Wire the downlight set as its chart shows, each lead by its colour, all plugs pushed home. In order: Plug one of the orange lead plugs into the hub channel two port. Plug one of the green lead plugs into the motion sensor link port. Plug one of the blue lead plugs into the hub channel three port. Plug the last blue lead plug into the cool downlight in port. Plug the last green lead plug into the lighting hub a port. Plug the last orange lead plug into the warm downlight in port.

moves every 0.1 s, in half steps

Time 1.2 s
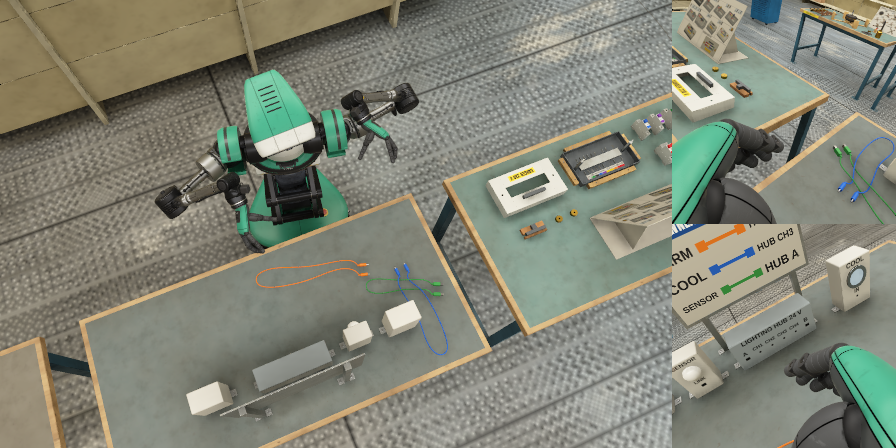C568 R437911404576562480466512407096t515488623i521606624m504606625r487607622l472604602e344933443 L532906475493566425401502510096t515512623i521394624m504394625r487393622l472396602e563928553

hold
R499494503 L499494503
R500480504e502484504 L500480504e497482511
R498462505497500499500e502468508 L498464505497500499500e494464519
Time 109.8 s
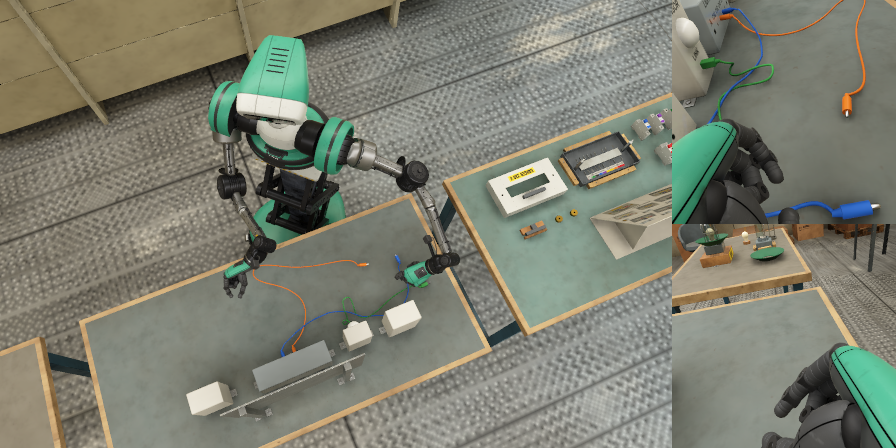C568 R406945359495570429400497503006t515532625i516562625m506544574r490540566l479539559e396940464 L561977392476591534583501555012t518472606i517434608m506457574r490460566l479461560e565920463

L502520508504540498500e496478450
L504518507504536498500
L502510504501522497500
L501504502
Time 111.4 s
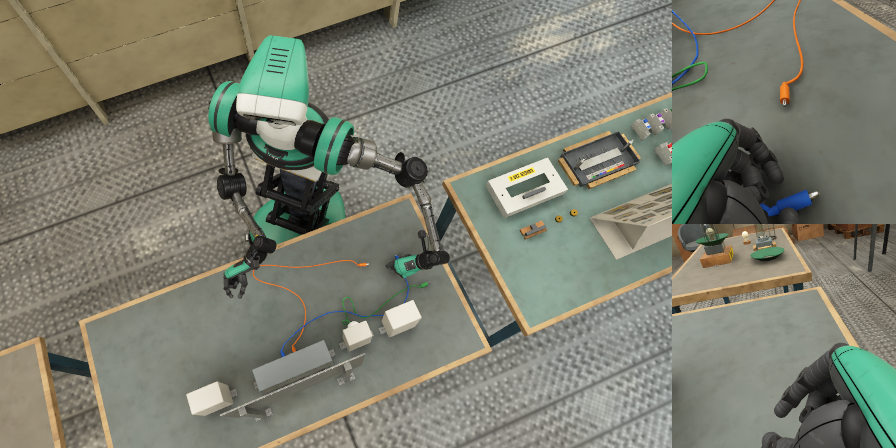C568 R406945359495570429400497503006t515532625i516562625m506544574r490540566l479539559e396940464 L555986404482591539591500541012t518472606i517434608m506457574r490460566l479461560e565923469

hold
L501500502
L501500502
hold
hold
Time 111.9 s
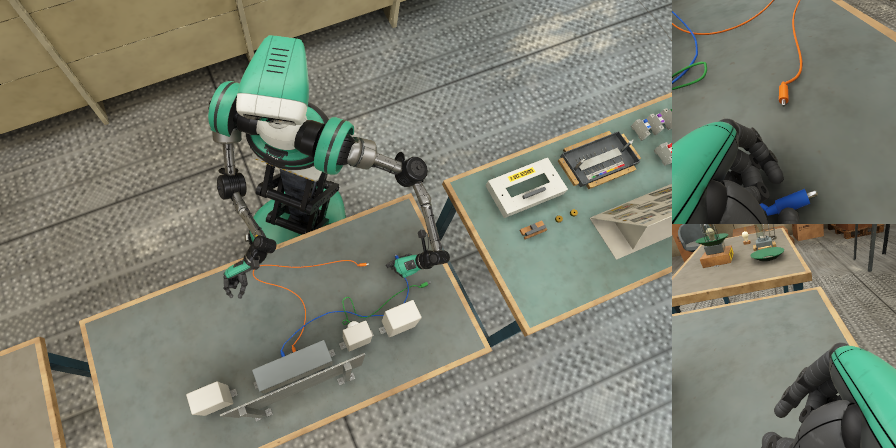C568 R406945359495570429400497503006t515532625i516562625m506544574r490540566l479539559e396940464 L555986405482591539591500541012t518472606i517434608m506457574r490460566l479461560e565923470

L504508503
L508516503t500497500i500503500
Lt500495500i501505500
Li501505500
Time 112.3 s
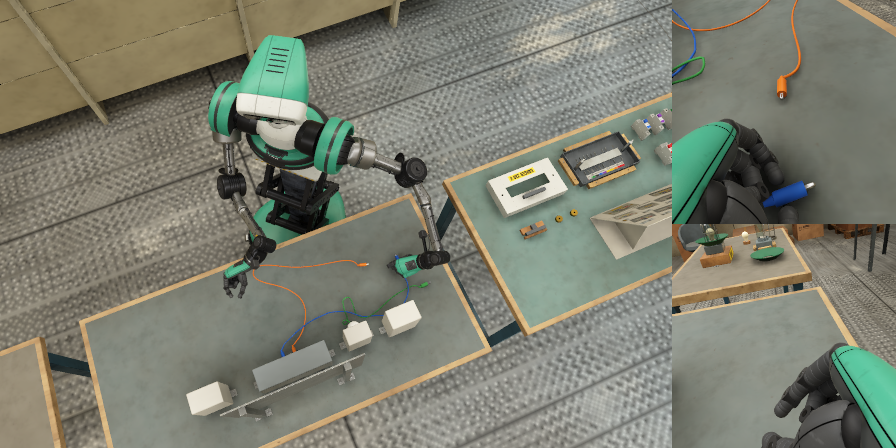C568 R406945359495570429400497503006t515532625i516562625m506544574r490540566l479539559e396940464 L556988405482591539591500541008t518470606i518436608m506457574r490460566l479461560e564923469

Li501505500
Li500505500
Lt500499500i500505500
Lt500498500i500505500
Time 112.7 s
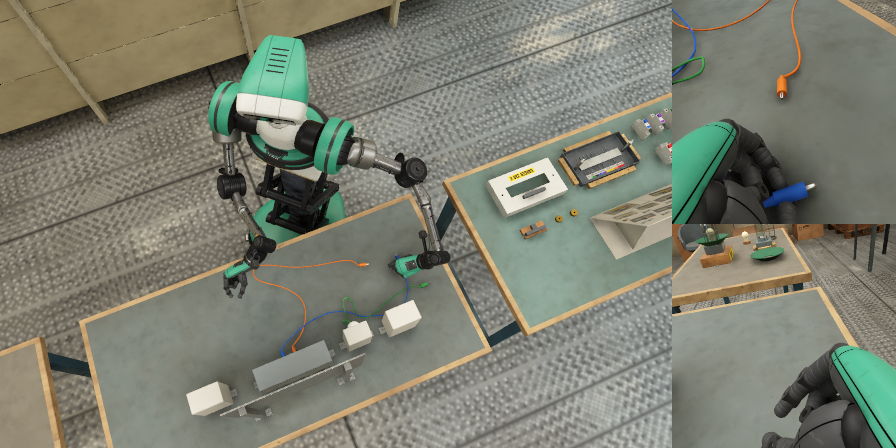C568 R406945359495570429400497503006t515532625i516562625m506544574r490540566l479539559e396940464 L556988405482591538591500541003t518467606i518442608m506457574r490460566l479461560e564923469

Lt500501500i500501500
Lt500498498i500502498m500500499r500500499l500500499
Lt501494497i501505497m500500497r500500497l500500497
Lt501492496i501506496l501500497
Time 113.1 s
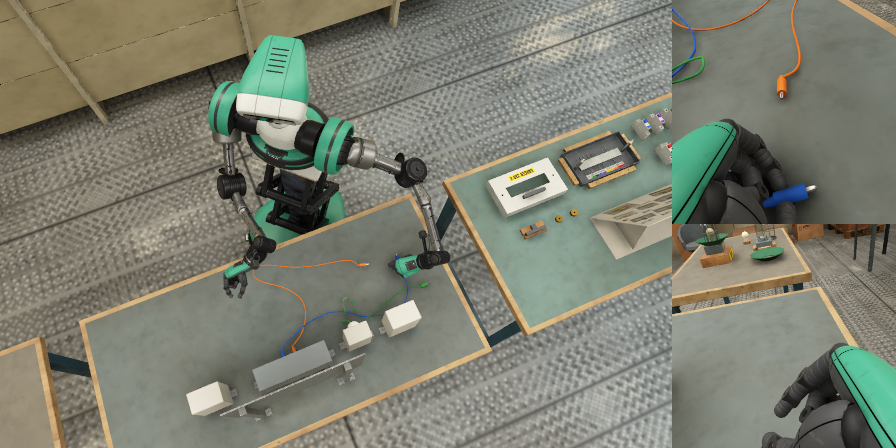C568 R406945359495570429400497503006t515532625i516562625m506544574r490540566l479539559e396940464 L556988405482591539591500541001t518466606i519443607m506457573r490460565l479461558e564923469

L500500500t501496498i501504498m500500497r500500497
Lt500498499i500503499m500500497r500500497l501499498
Lt500498500m500500497l500500498
Lm500500497r500500497l500500498
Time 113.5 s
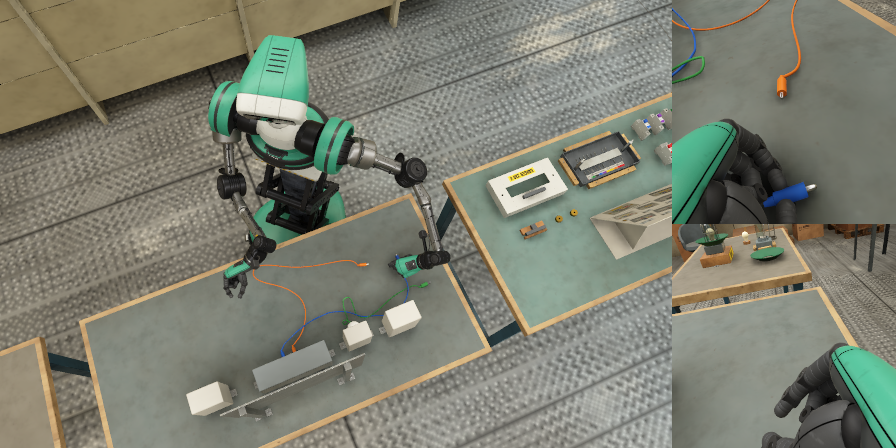C568 R406945359495570429400497503006t515532625i516562625m506544574r490540566l479539559e396940464 L556988405482591539591500541001t518466606i519443607m507457569r490460561l479460555e564923469

Lm500500497l500500498
L500492500
L500480500m500499498r500499499l500499499
L498468501
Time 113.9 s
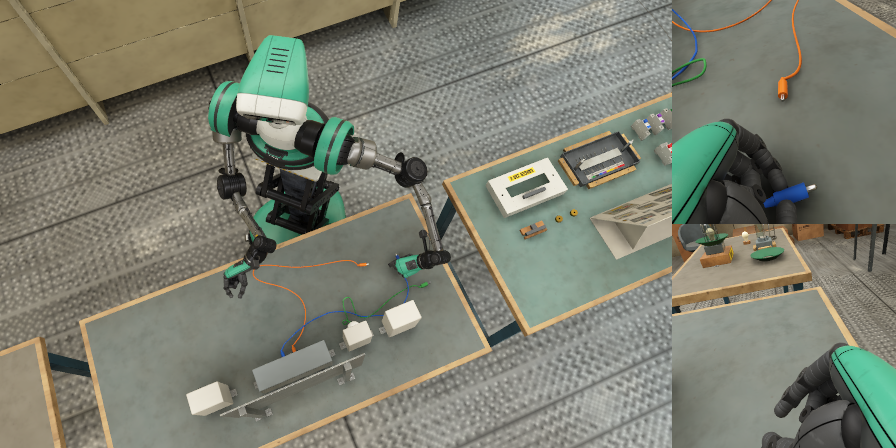C568 R406945359495570429400497503006t515532625i516562625m506544574r490540566l479539559e396940464 L557986405483591538591500541001t518466606i518443608m507456566r490460559l479460553e565923469

L498460501
L497458499
L500460500
L500474500e506488503
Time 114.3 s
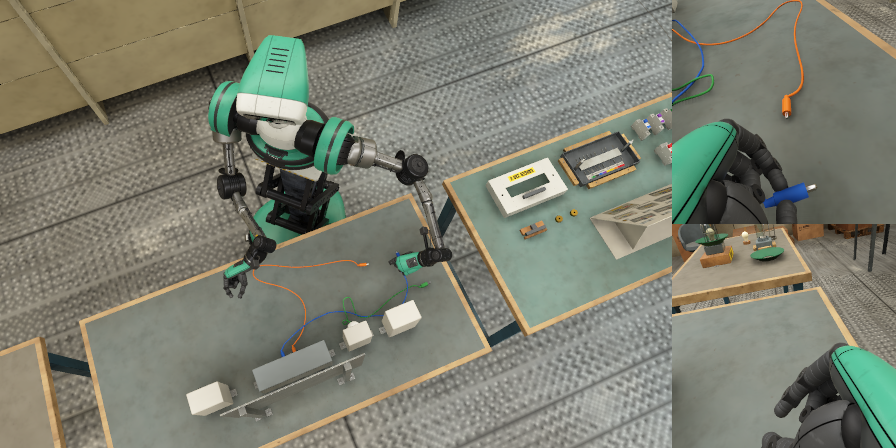C568 R406945359495570429400497503006t515532625i516562625m506544574r490540566l479539559e396940464 L556978405483591538591500541001t518466606i518443608m507456565r490459559l479460553e566921471

L500490500
hold
hold
hold
hold
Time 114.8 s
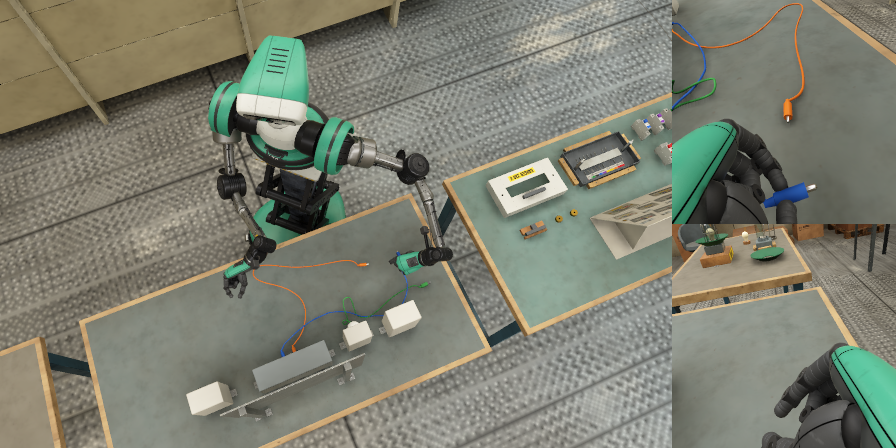C568 R406945359495570429400497503006t515532625i516562625m506544574r490540566l479539559e396940464 L556977405483591539591500541001t518466606i518443608m507456565r490459559l479460553e566920471

L491494491497484499500
L481490481494468501500
L477488478492460502500
L477488478492460502500
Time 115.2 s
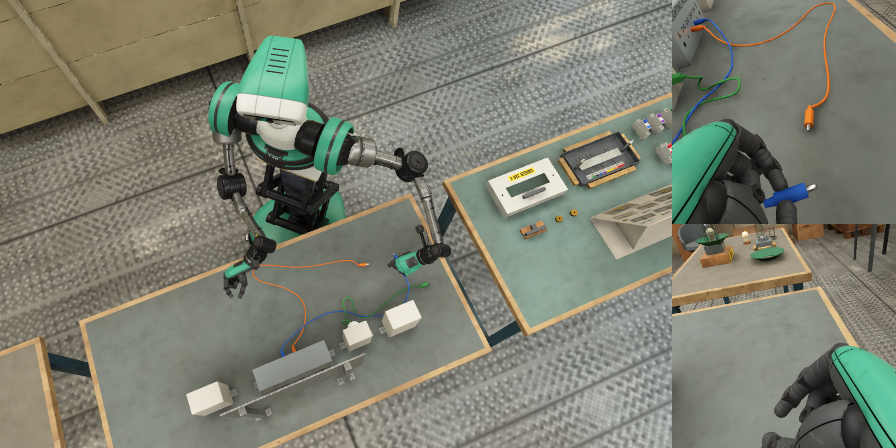C568 R406945359495570429400497503006t515532625i516562625m506544574r490540566l479539559e396940464 L553975401476592532582502557001t518466606i518443608m507456565r490459559l479460553e565923476

L478490480491460500500r499499499
L475490479492460502500
L476490481492460502500
L476488481493460504500t500497498e486512541
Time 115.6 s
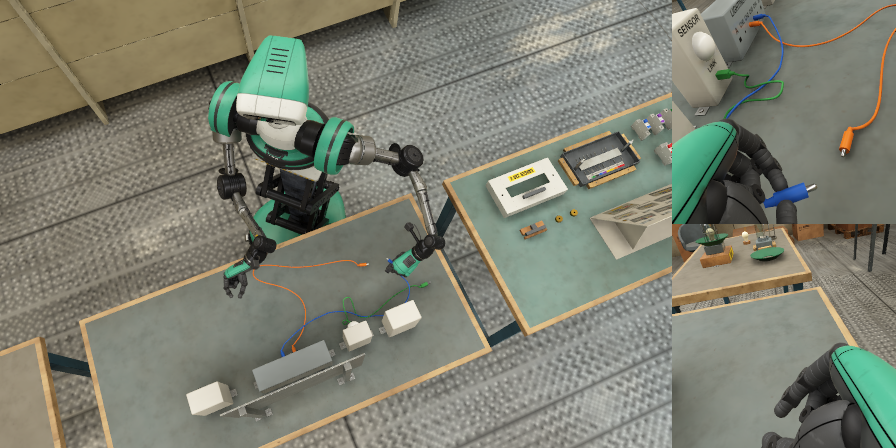C568 R406945359495570429400497503006t515532625i516562625m506544574r490540566l479539559e396940464 L548973396468593519563506577002t518466606i518443608m507456565r490458558l479459553e562928485

L477490483493460504500i501504498
L475490482493460504500
L476492484493460504500
L476490484493462504500
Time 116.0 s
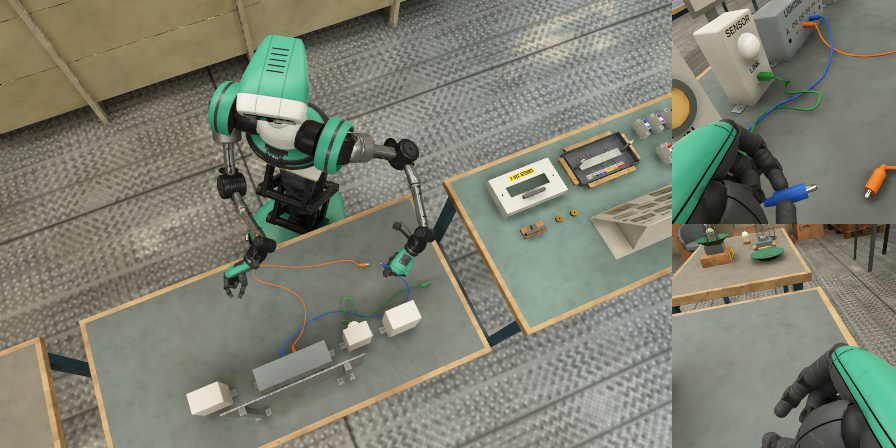C568 R406945359495570429400497503006t515532625i516562625m506544574r490540566l479539559e396940464 L543971392462592505538511592001t518466606i519443608m507456565r490458558l479459553e559930493

L476490484493462504500
L474492484493460504500
L475492486494460505500
L475492486494460505500
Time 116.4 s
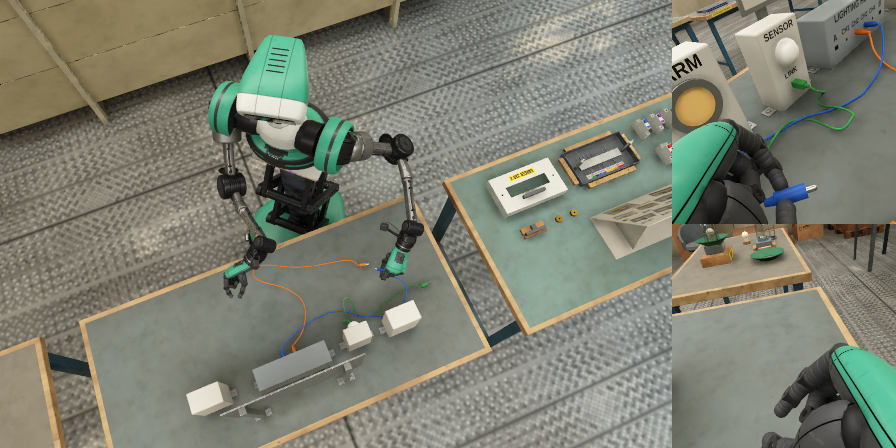C568 R406945359495570429400497503006t515532625i516562625m506544574r490540566l479539559e396940464 L538970388460591490511515598001t518466606i519443608m507456565r490458558l479459553e554933500

L475492486496462505500
L475492486496462505500
L475492486495460507500l500499499
L473492487495460507500t501496498i501505497m500500499r500499499
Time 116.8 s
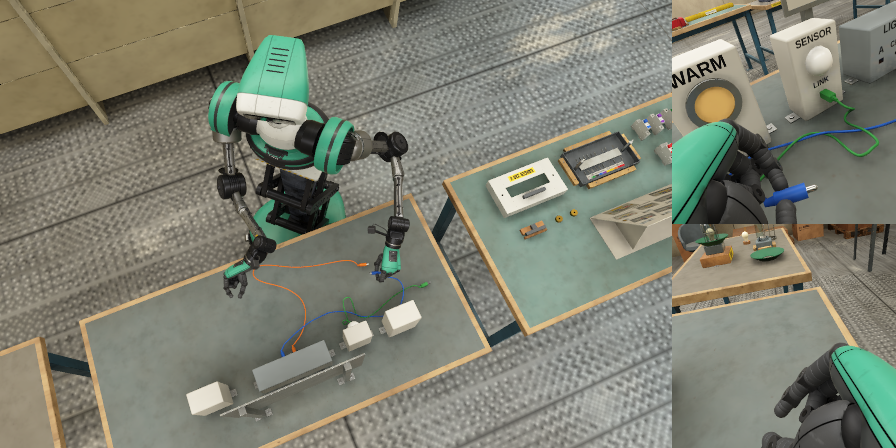C568 R406945359495570429400497503006t515532625i516562625m506544574r490540566l479539559e396940464 L533968385462589477483518597001t518466606i519443608m507456565r490458558l478459553e549937504

L473492487495462507500t501495498m500499498l500499499
L475492486497462506500i501506497r500499499l500500499
L475494486497460506500r500499499
L475494486497460506500t500496498i500504498m500500499e439546491
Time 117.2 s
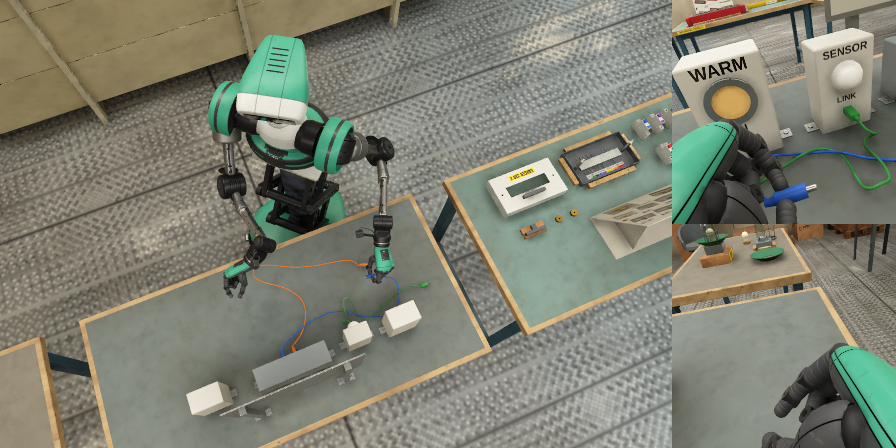C568 R406945359495570429400497503006t515532625i516562625m506544574r490540566l479539559e396940464 L528967381465587464455519588001t518466606i519444607m507455563r490457557l478459552e536947504

L474494489497460506500t500495498i500505498r500500499e459530487
L474494489499462507500t501494497i501506497e476522484
L476496488499460507500e481518476
L475494486499460507500t501493496i501507496e487516471
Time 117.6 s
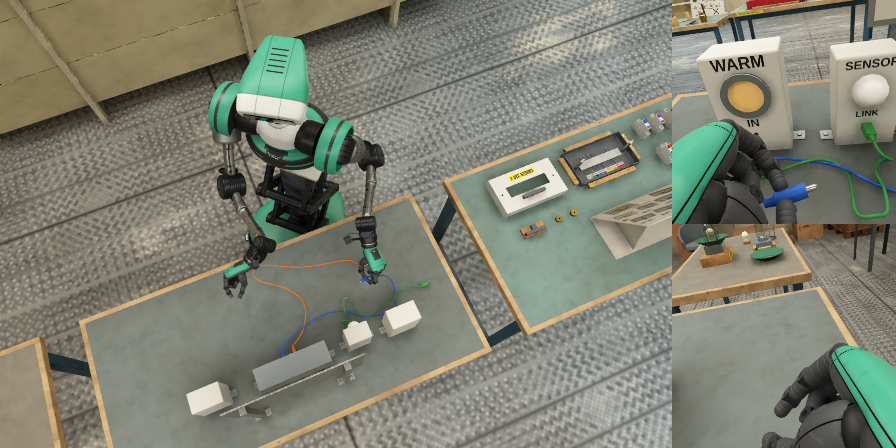C568 R406945359495570429400497503006t515532625i516562625m506544574r490540566l479539559e396940464 L523966378473584454432517571001t518466606i519444608m507455563r490457556l478459551e529953501

L475496486499460507500t501492496i502508496e492516463
L476496488500462509500e495518455
L476496488500462509500e477524451
L476496488502460508500e468526444
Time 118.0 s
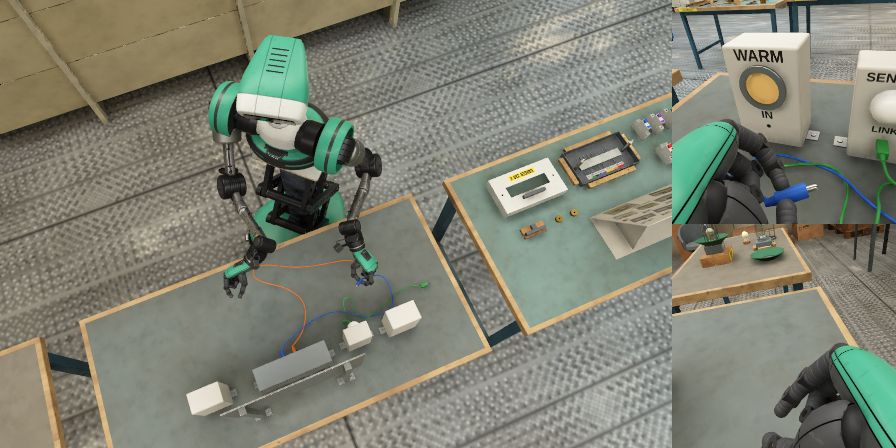C568 R406945360495570429400497503006t515532625i516562625m506544574r490540566l479539559e396940464 L518965376481583447414512549001t518465606i520444608m507455563r490457556l478459551e527957492

L473496487504460507500e467522438
L475498486504460507500e466520436
L475498486504462507500e463518434
L476500488504462507500e464514431
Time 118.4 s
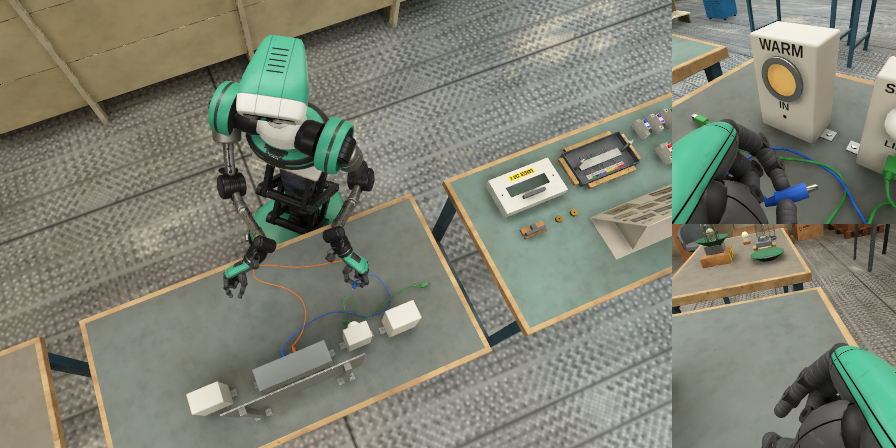C568 R406945359495570429400497503006t515532625i516562625m506544574r490540566l479539559e396940464 L513964373492583445403506523001t518465606i520444608m507455563r490457556l478459551e519961479

L476500488505460506500t501493497i500507496e466508427
L476500485506460508500i500508496e457504428
L476498484508462507500t501492497
L474500484510462506500t501493497i501507496
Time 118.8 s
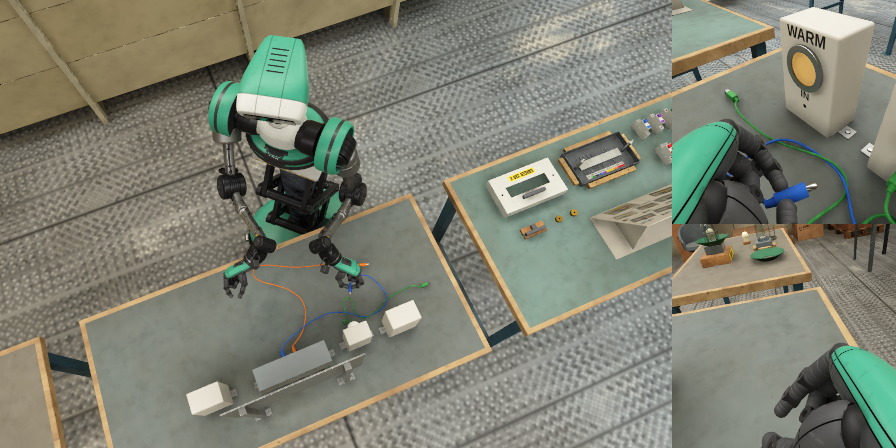C568 R406945359495570429400497503006t515532625i516562625m506544574r490540566l479539559e396940464 L508964370503585448400501495001t518466606i519444608m507455563r490457556l478459551e511962465

L476500484509462504500t500496498i501504498
L477502483509460504500m500500501e417490444
L479502482511460503500t500496499r500500501l501500501e387482453
L477502483513464502500m500501502e382474460
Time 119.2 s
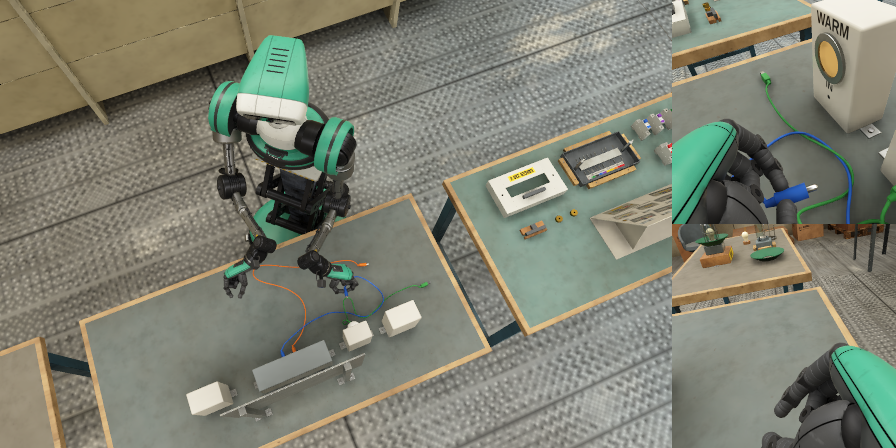C568 R407945359495570429400497503006t515532625i516562625m506544574r490540566l479539559e396940464 L504965367514589457405499468001t518466606i519444608m507455563r490457556l478459551e493960453

L484500490509478500500t501495498i501505497m500500501e426480476
Lt501496498
L501500502i501504498
Li500504498
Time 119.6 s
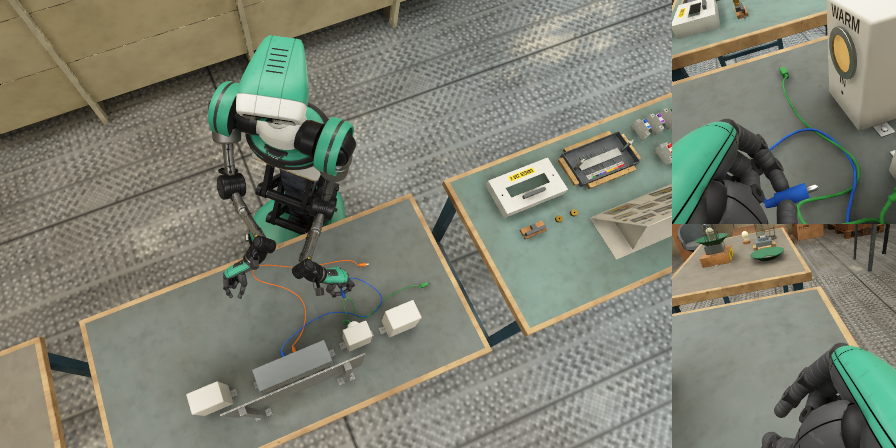C568 R406945359495570429400497503006t515532625i516562625m506544574r490540566l479539559e396940464 L502965366518591462409501459001t518466607i519444608m507455564r490457557l478459552e484958450

L500500500r500501500
Lm500501501 B502498500
B506493500
B511487500
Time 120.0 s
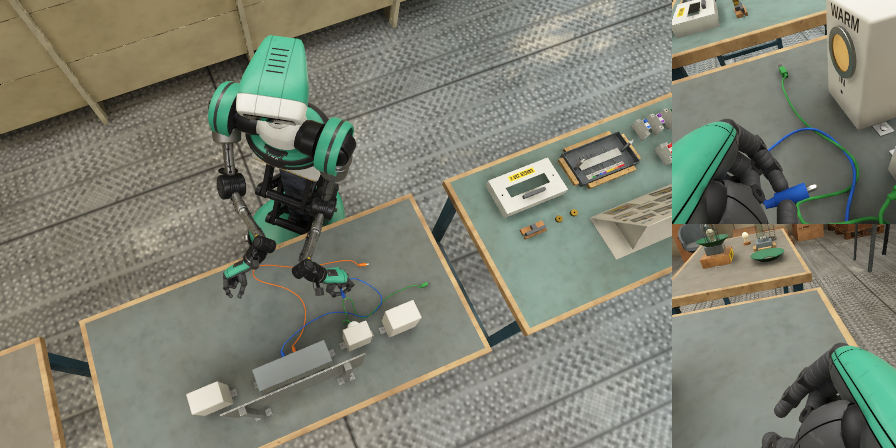C568 R406945359495570429400496503006t515532625i516562625m506544574r490540566l479539559e395940463 L501965366518591462409500459001t518466607i519444608m507456565r490458557l478459552e482958450

L495498498500500500500 B515482501
L495498498 B519477501
B523472500
B527467500
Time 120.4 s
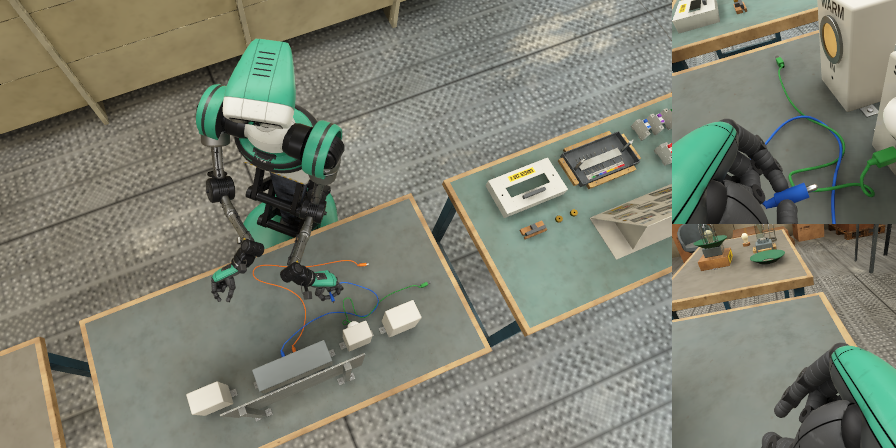C568 R394945355495570429400496503006t515532625i516562625m506544574r490540566l479539559e384940460 L490965362517591462409500459001t518466607i519444608m507456565r490458557l478459552e471958446

B531463501
B535459501
B537456500
B539453500
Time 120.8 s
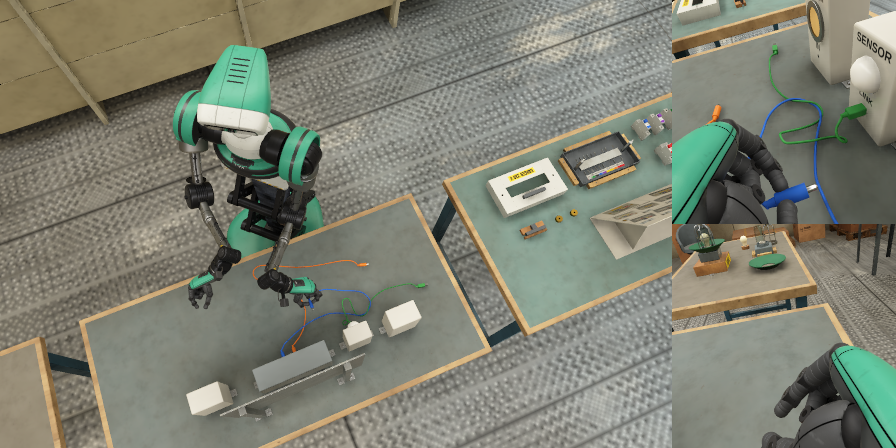C568 R374945349495570429400496503006t515532625i516562625m506544574r490540566l479539559e364940453 L469965355517591462409500459001t518466607i519444608m507456565r490458557l478459552e451958440

B541451501
B544449501
B544447501
B545446501
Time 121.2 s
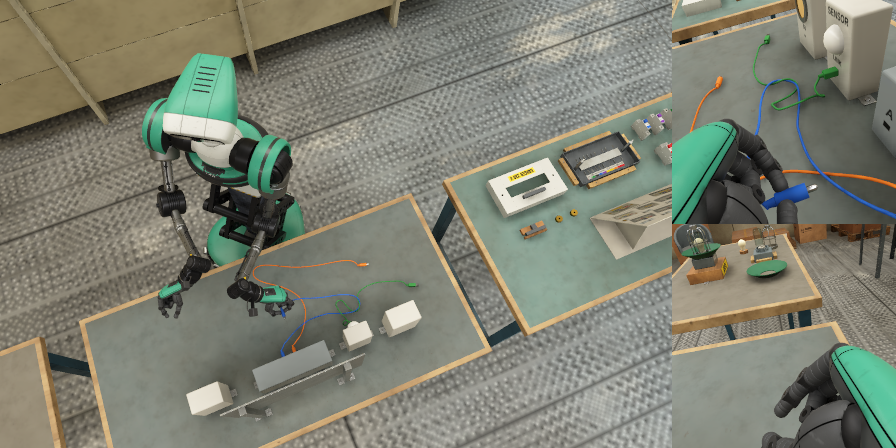C568 R348945340496570429400496503006t515532625i516562625m506544574r490540566l479539559e338940445 L444965347518591462409500458001t518466607i519444608m507456565r490458557l478459552e425958431

B545447501
B545447500
B543448500
B542449501
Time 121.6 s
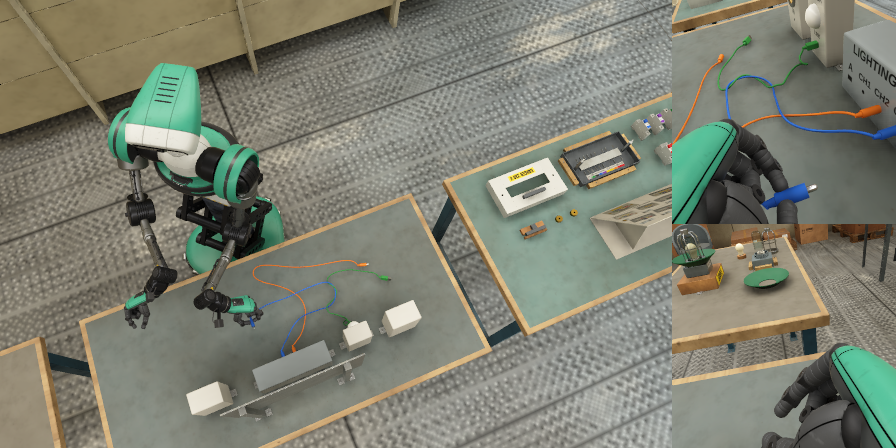C568 R321945331496570429400497503006t515532625i516562625m506544574r490540566l479539559e311940436 L416965338518591462409500458001t518466607i519444608m507456565r490458557l478459552e398958423

B541452501
B539454501
B536457500
B533461500
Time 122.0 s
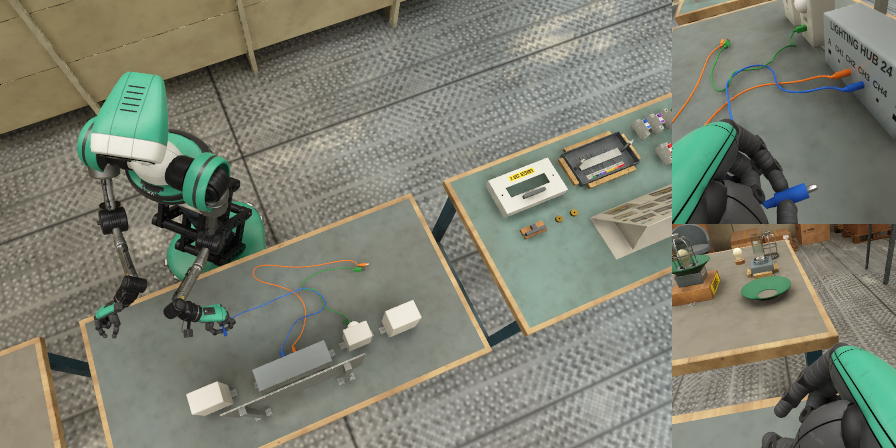C568 R298945323496570429400497502006t515532625i516562625m506544574r490540566l479539559e287940428 L393965330518591462409500458001t518466607i519444608m507456565r490458557l478459552e374958415

B530465501
B526469501
B521474500
B517479500
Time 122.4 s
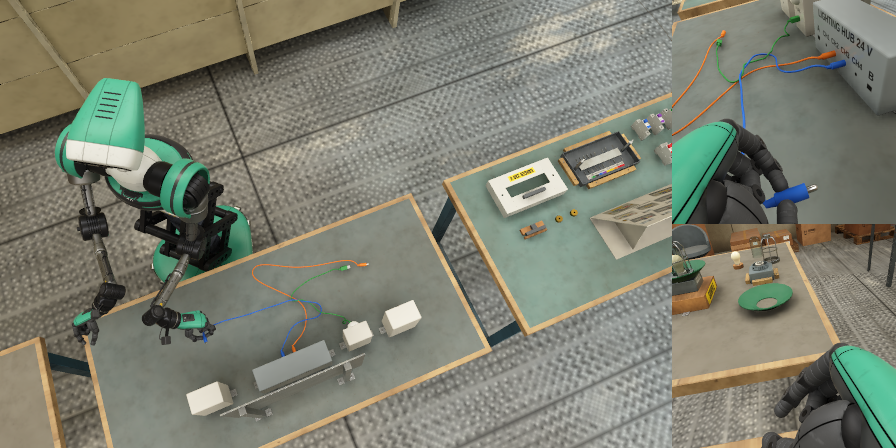C568 R281945318496570429400497502006t515532625i516562625m506544574r490540566l479539559e271940422 L377965325518591462409500458001t518466607i519444608m507456565r490458557l478459552e358958410

B513484500
B509490500
B504495500
hold
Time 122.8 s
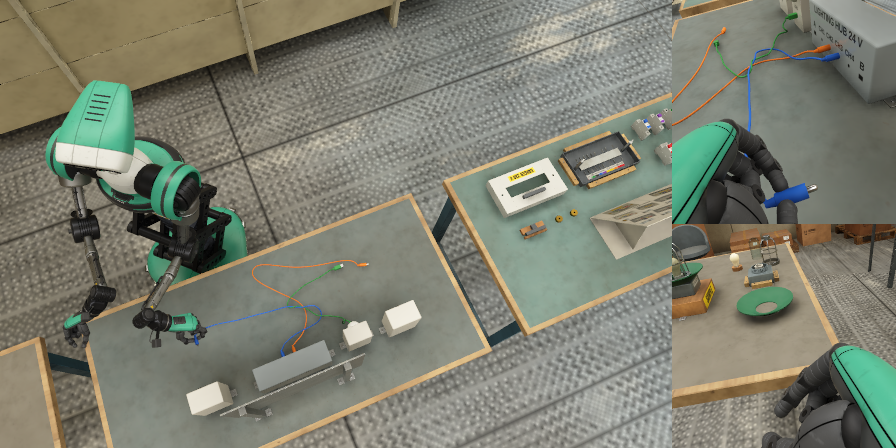C568 R275945316496570429400497502006t515532625i516562625m506544574r490540566l479539559e265940420 L371965323518591462409500458001t518466607i519444608m507456565r490458557l478459552e352958408

hold
hold
hold
hold
